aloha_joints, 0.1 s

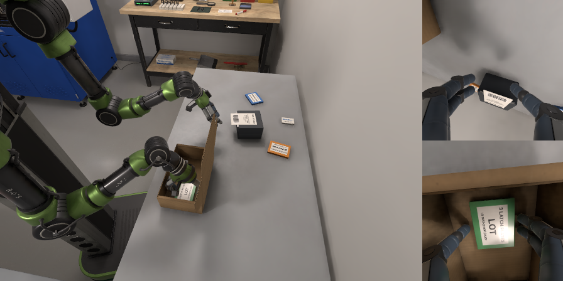R joints -18 -11 124 -24 -81 -144, 428 -152 19, 0 0 -100, -94 35 0, 81, tips 0 -48 145, 12 50 146, -12 50 146. L joints -11 7 112 -28 -89 -80, 607 141 91, 53 -31 -79, 18 95 -25, 60, tips 0 39 145, 12 -38 146, -12 -38 146. Torso joints 637. Base. Camera 450 -555 753, 12 65 -75, 98 -18 0
[-0.194, 0.122, 1.957, -0.484, -1.555, -1.391, 0.48, 0.000, 0.039, 0.145, 0.012, -0.038, 0.146, -0.012, -0.038, 0.146, -0.322, -0.190, 2.162, -0.422, -1.413, -2.512, 0.64, 0.000, -0.048, 0.145, 0.012, 0.050, 0.146, -0.012, 0.050, 0.146, 0.637, 0.000, 0.000, 0.000]

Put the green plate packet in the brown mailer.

[-0.194, 0.123, 1.958, -0.484, -1.556, -1.391, 0.48, 0.000, 0.040, 0.145, 0.012, -0.038, 0.146, -0.012, -0.038, 0.146, -0.322, -0.182, 2.190, -0.422, -1.443, -2.527, 0.66, 0.000, -0.049, 0.145, 0.012, 0.053, 0.147, -0.012, 0.052, 0.146, 0.637, 0.000, 0.000, 0.000]
